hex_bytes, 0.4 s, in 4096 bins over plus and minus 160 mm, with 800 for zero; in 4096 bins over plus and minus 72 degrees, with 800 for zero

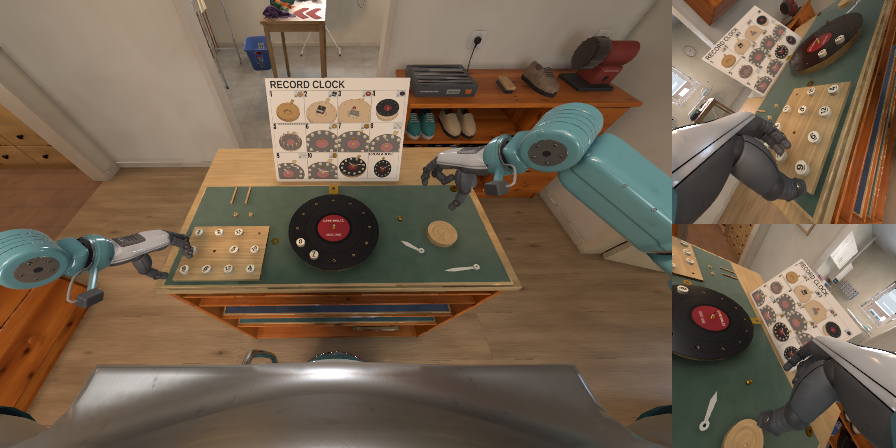R 234 375 351, 0 100 1, -51 -1 86, 47, tips 15 5 124, 15 89 124, 6 43 74. L -382 488 229, 0 100 0, -50 0 -87, 48, tips 15 -15 125, 23 -78 126, 7 -78 126. Base. Head 0 55. Camera 552, 0 82 57, 100 0 0

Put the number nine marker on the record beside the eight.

80080080080080080083B8008008008008008008008008008087F68A78008008009438037C7809800843800801841801800800800800800
